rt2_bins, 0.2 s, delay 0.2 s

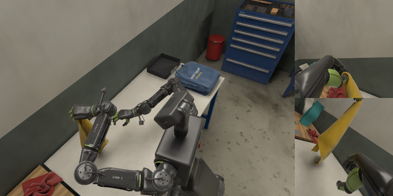R 468 -119 183, 42 21 -88, 79 39 47, 46, tips 15 16 124, 21 77 125, 4 77 125, -13 78 122, -28 80 109. L 566 73 479, 62 -9 -78, -71 -50 -50, 0, tips 17 -42 122, 21 -58 125, 4 -55 124, -13 -53 121, -28 -55 109. Base. Camera -85 532 1294, 31 -61 -73, -92 -39 -6

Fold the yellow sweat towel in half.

0 128 128 128 128 128 128 131 128 128 128 128 128 128 128 128 128 128 128 128 128 128 128 127 126 136 116 127 141 254 128 128 128 128 128 128 128 128 128 128 128 128 128 128 128 128 128 128
